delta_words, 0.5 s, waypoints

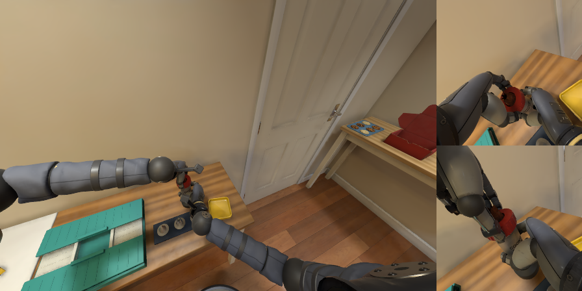R -160 592 378, -77 49 42, 46 -4 89, 24, tips 15 25 123, 23 61 124, 6 66 124, -10 44 55, -22 42 51. L -149 513 369, 1 100 -1, 5 -1 -100, 51, tips 17 -14 124, 24 -81 125, 6 -80 125, -10 -42 56, -22 -42 52. Base. Camera 1563, 0 65 76, 100 0 0

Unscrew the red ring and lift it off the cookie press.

R right 1 tipaway 0 close 15t500537485i498490497m500478487r500499500l500500500 L right 1 down 1 away 2 ccw 64 tipleft 1 close 15t501457486i498522496m500522494r500499499l500500499 B500500500
